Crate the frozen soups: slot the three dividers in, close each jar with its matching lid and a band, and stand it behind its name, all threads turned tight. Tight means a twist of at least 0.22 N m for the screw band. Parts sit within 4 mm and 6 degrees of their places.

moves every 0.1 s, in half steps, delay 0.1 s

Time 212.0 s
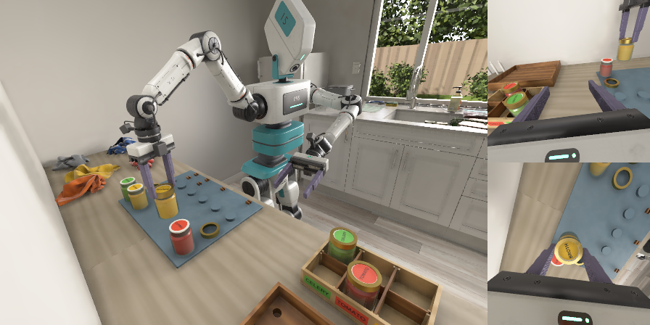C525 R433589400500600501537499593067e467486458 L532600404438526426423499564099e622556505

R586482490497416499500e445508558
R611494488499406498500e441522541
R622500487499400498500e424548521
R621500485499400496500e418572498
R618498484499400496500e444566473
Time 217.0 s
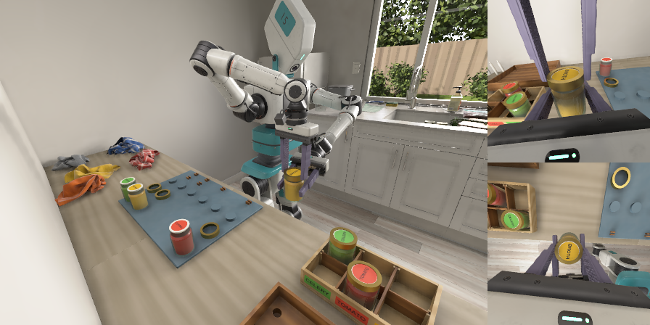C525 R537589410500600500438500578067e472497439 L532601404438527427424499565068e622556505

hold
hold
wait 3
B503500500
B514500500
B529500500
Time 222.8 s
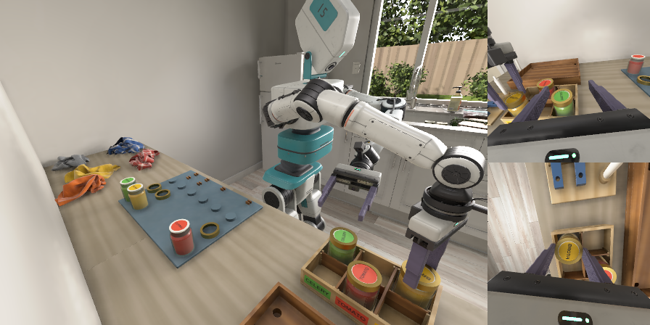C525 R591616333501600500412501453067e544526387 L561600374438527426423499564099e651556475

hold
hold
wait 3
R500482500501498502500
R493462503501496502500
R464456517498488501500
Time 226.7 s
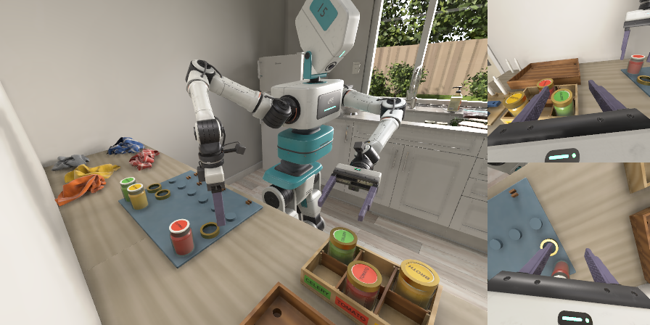C525 R475608388500600500518500402082e461509455 L560601374438527426423499564099e650556476

B475500500
B468500500
B461500500
B455500499
B449500499
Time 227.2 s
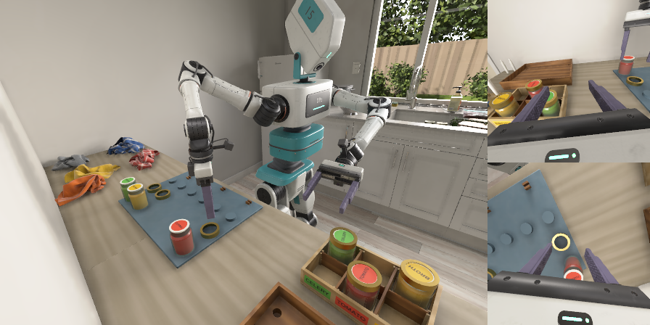C525 R463608400500600500518500402082e448509469 L548601387438527426423499564099e637557490

B444500500
B440500500
B436500499
B433500499
B432500500
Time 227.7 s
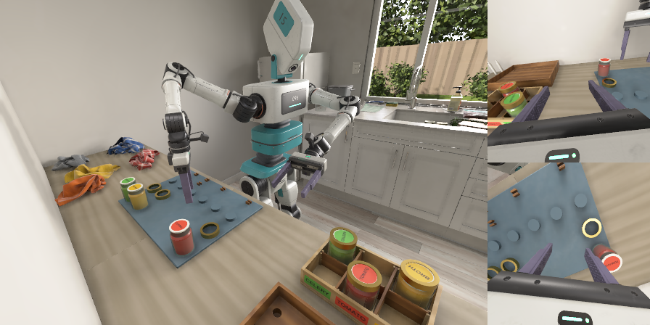C525 R439608424500600500518500402082e424509494 L525601411438527427424499564099e613557514

B431500500
B431500500
B432500499
B434500499
B437500500
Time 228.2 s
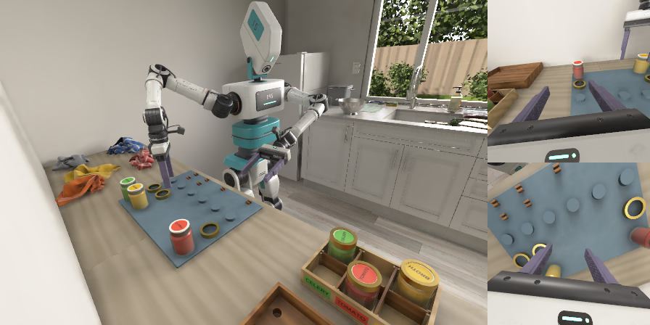C525 R412608452500600500518500402082e397509522 L498600439437526427424499565099e586556542

B440500500
B444500499
B449500499
B455500500
B462500500
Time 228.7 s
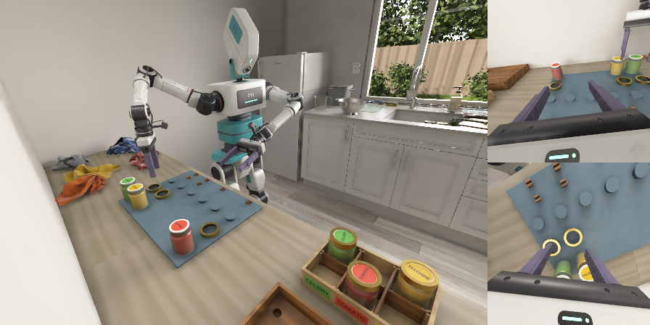C525 R390608475500600500518500402082e376509544 L476600461437526427424499565099e565556563

B469500500
B475500500
B483500500
B491500500
hold
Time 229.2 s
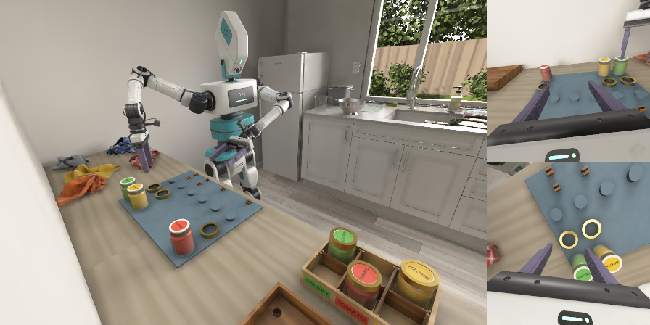C525 R380608486501600500518500402082e368509553 L466600472437527427424499565099e557556572

hold
hold
hold
hold
R502520499
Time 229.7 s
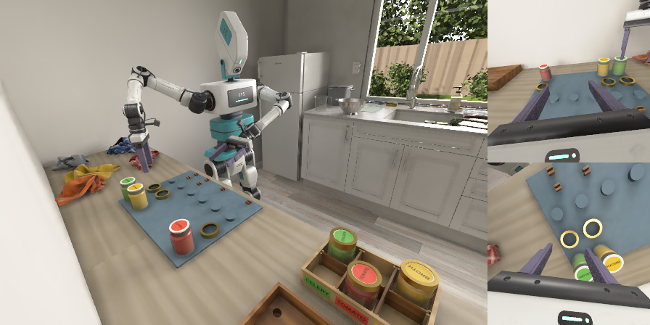C525 R380608485500600500518500402082e368509553 L466600472437527427424499565099e557556572

R502542499
R501568497
R503586497
R503588497
R501580497500498500500
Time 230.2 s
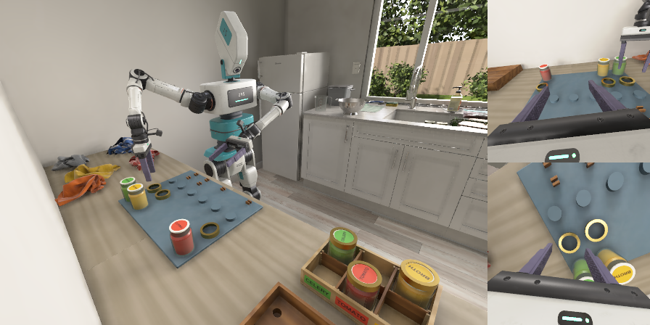C525 R381625485500600501518501402082e367515543 L466600472437527427424499565099e557556572

R500558500
R500536500498500501481
R500518500
R500506500
hold
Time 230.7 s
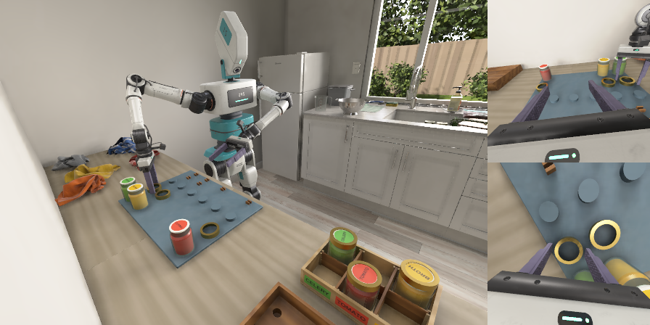C525 R381637485500600500518500402067e366518538 L466600472437527427424499565099e557556572

hold
hold
R500500500500500500494
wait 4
R502500499
hold
hold
hold
R500484500500492500500
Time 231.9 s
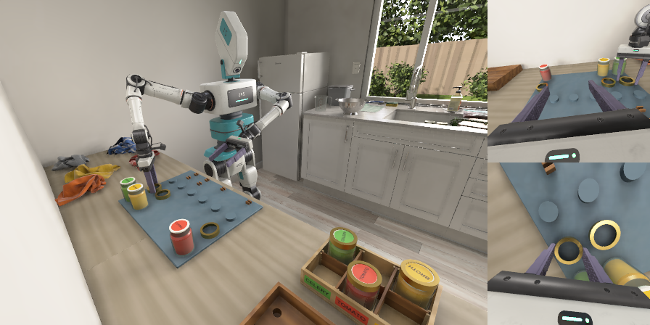C525 R381637485500600500518500402067e366518538 L466600472437527427424499565099e557556572

R500464500500482500500
R500436500500468500500e496488540
R500412500500454500500
R497392497500444500500
R487388490500436500500
